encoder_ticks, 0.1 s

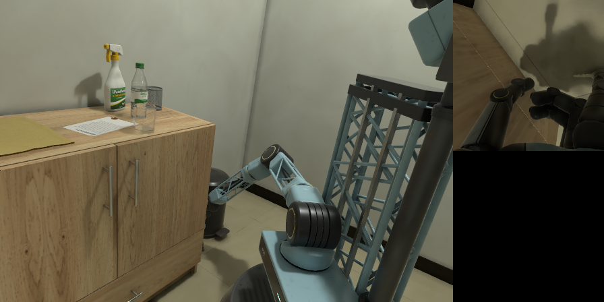R joints 96 85 38 80 -32 21 119, 422 -668 70, 46 3 -89, -89 1 -45, 0, tips 0 0 176, 30 123 158, 0 14 133, -30 14 133. Torso joints 10. Camera 470 762 1150, -15 -93 -34, -99 11 12
3138,3020,2484,2960,1684,2292,3406,0,0,0,176,30,123,158,0,14,133,-30,14,133,10

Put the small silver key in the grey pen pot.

3135,3017,2481,2962,1685,2290,3409,0,0,-1,176,30,123,158,0,15,133,-30,14,133,10
